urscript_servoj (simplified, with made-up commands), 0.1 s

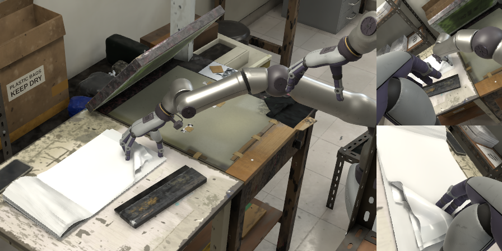R joints 1 62 51 -24 31 7, 767 -277 27, 1 3 -100, 100 5 1, 89, tips 16 -2 137, 27 104 138, 5 103 138, -17 105 134. L joints -66 10 92 -31 67 39, 317 -48 426, 0 0 -100, -86 51 0, 106, tips 17 12 136, 28 -115 137, 6 -116 138, -18 -116 134. Camera 771 1292 1321, -7 -80 -60, -100 6 4
right: servoj([0.0160, 1.0840, 0.8816, -0.4201, 0.5393, 0.1197])
right: rq_move(40)
right: set_thumb([0.016, -0.002, 0.137])
right: set_index([0.027, 0.104, 0.138])
right: set_middle([0.005, 0.103, 0.138])
right: set_ring([-0.017, 0.105, 0.134])
left: servoj([-1.1593, 0.1681, 1.6006, -0.5326, 1.1762, 0.6846])
left: rq_move(0)
left: set_thumb([0.017, 0.012, 0.136])
left: set_index([0.028, -0.115, 0.137])
left: set_middle([0.006, -0.116, 0.138])
left: set_ring([-0.018, -0.116, 0.134])

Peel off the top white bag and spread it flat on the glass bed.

right: servoj([0.0153, 1.0960, 0.8641, -0.4085, 0.5631, 0.1112])
right: rq_move(42)
right: set_middle([0.005, 0.101, 0.138])
right: set_ring([-0.016, 0.105, 0.134])
